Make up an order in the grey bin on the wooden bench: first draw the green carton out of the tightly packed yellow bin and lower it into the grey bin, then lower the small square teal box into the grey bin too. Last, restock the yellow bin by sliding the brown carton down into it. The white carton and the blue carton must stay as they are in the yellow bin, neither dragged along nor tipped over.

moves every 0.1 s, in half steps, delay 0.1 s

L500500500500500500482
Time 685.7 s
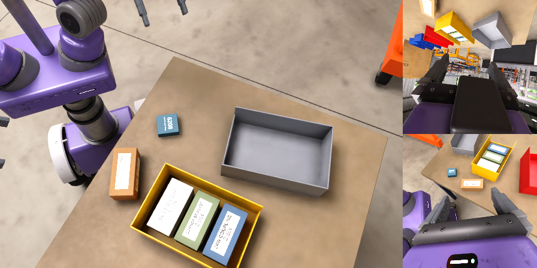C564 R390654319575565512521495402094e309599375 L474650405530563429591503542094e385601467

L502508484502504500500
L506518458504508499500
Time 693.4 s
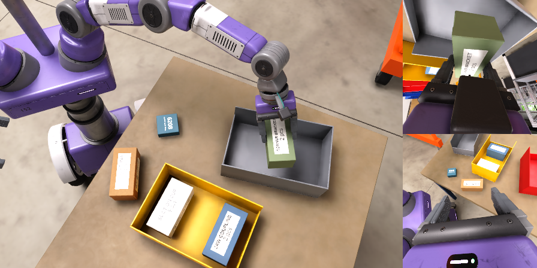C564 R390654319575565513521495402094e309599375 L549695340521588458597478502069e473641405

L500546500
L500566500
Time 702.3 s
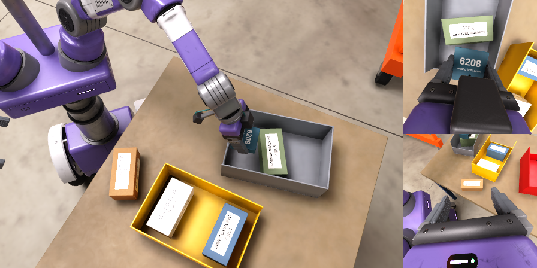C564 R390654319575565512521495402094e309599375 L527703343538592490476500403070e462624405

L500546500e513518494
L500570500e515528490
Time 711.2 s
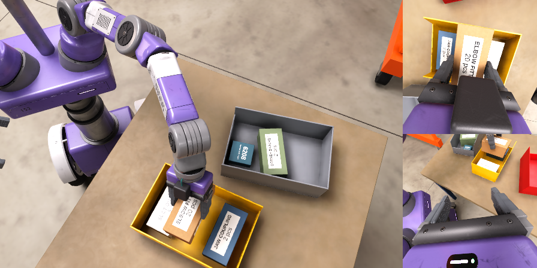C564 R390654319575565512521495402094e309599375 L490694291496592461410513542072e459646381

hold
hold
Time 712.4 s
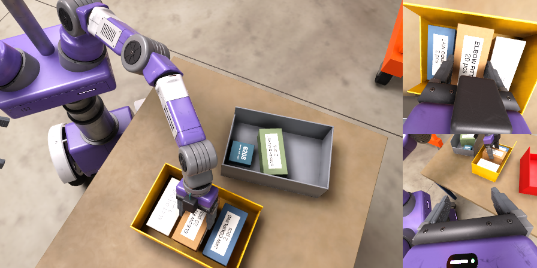C564 R390654319575565513521495402094e309599375 L492716289496592461411514543072e461657379

L500522500
L500518500
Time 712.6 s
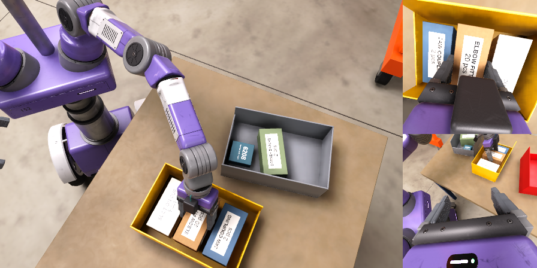C564 R390654319575565513521495402094e309599375 L493720290496592461411514543072e462658380

L500520500500500500510
L500512500500500500504
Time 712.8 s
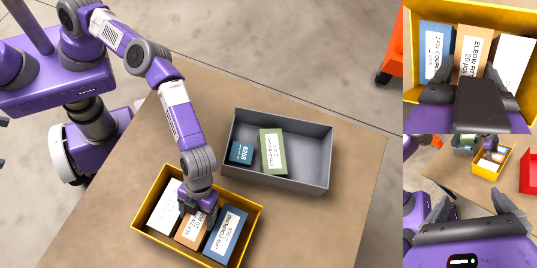C564 R390654319575565513521495402094e309599375 L493722289496592461411514543072e462659379

hold
hold
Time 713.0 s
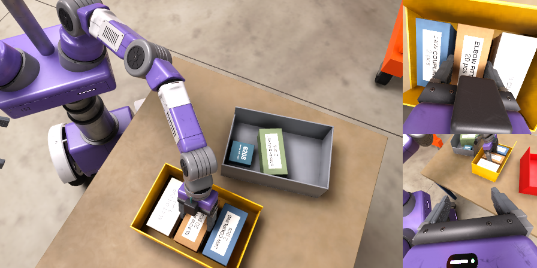C564 R390654319575565512521495402094e309599375 L493723290496592461411514543072e462660379

hold
hold
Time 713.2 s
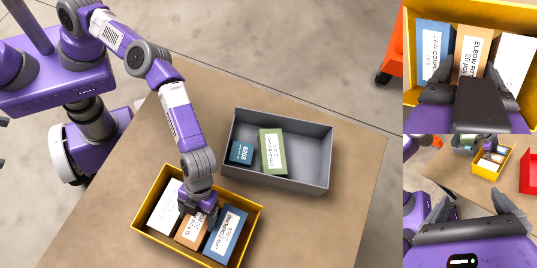C564 R390654319575565513521495402094e309599375 L493723289496592461411514543076e462660379

hold
hold
L500480500
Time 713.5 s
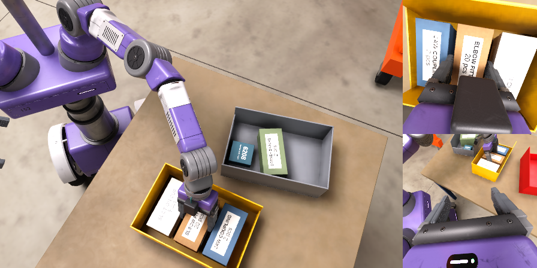C564 R390654319575565513521495402094e309599375 L493723289496592461411514543076e462660379

L500460502
L495442505
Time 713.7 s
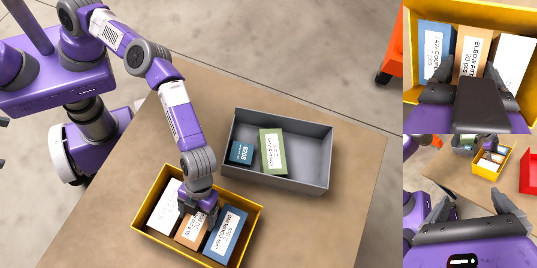C564 R390654319575565513521495402094e309599375 L493720289496592461411514543076e462659379

L490434511
L487422520
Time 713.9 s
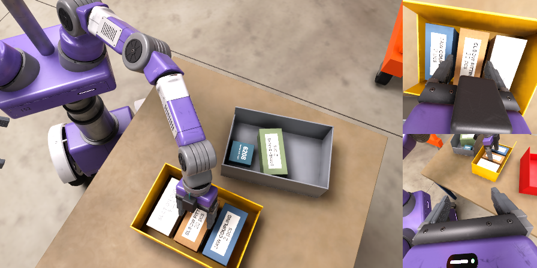C564 R390654319575565513521495402094e309599375 L492714290496592461411514542076e462655380

L482418532500500500518e512434544
L474424545
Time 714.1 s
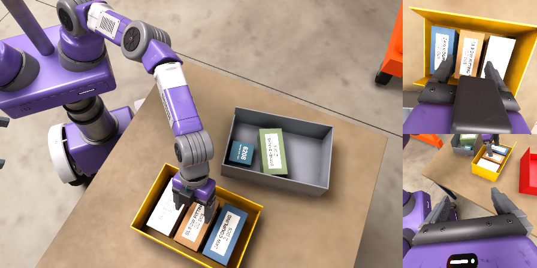C564 R390654319575565513521495402094e309599375 L490705293496592461411514542076e462649383

L466434556
L461442561
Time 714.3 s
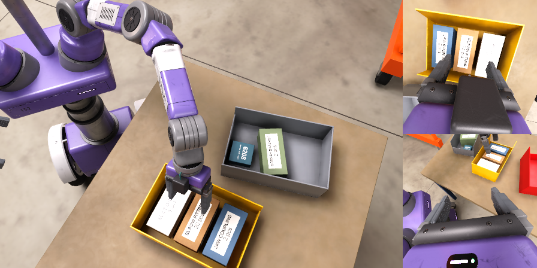C564 R390654319575565513521495402094e309599375 L487697298496592460411515542091e464641390

L462450559
L469462548
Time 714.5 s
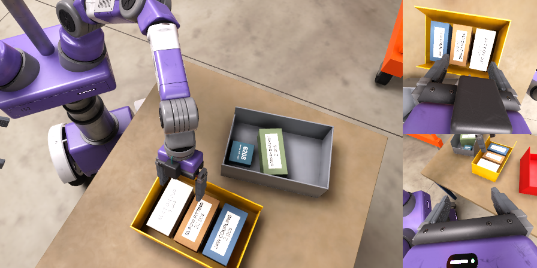C564 R389654319575565513521495402094e309599375 L483691305497592460411515542094e464632398

L478474531
L490488515
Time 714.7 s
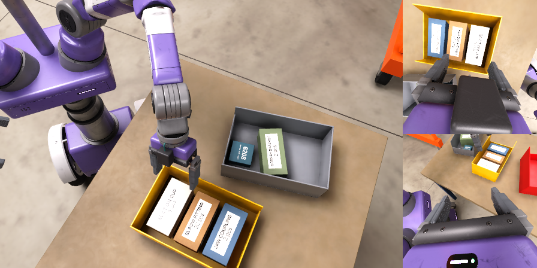C564 R389654319575565513521495402094e309599375 L480687310497592460411515542094e463625404

hold
hold
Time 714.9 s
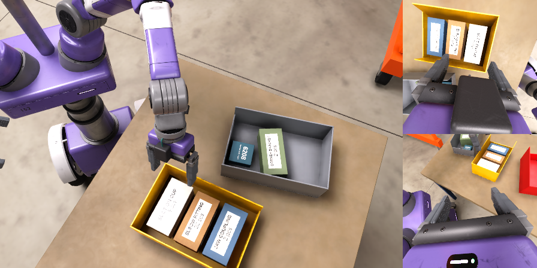C564 R389654319575565513521495402094e309599375 L479686311496592460411515542094e462623406

hold
L500500500
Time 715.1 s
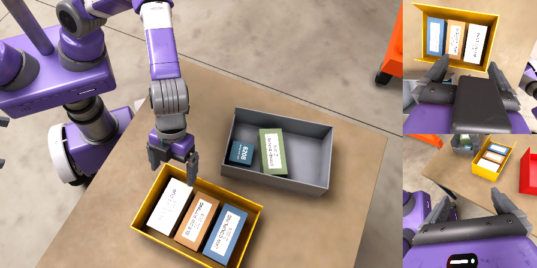C564 R390654319575565513521495402094e309599375 L479686311496592461411514542094e462624406

hold
hold
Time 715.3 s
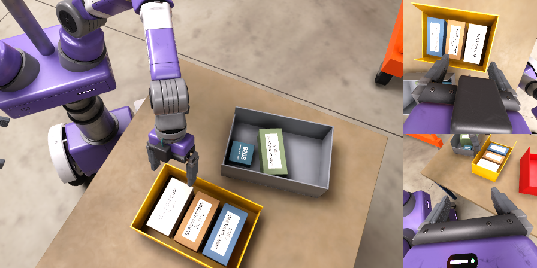C564 R390654319575565513521495402094e309599375 L479686311496592461411514542094e462624406

hold
hold
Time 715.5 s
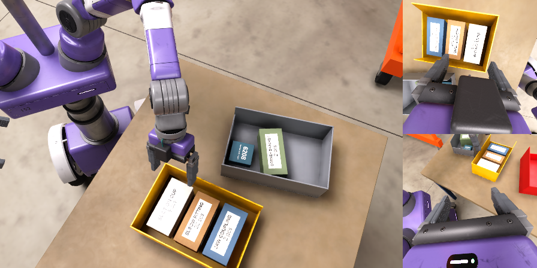C564 R390654319575565513521495402094e309599375 L479686311496592461411514542094e462624406

hold
hold
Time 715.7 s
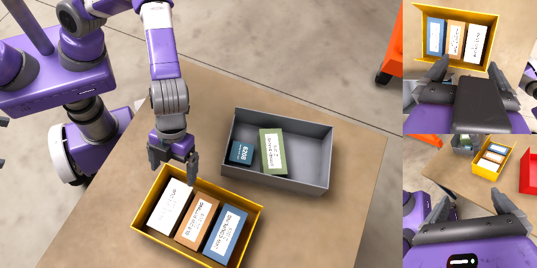C564 R390654319575565512521495402094e309599375 L479686311496592461411514542094e462624406

done
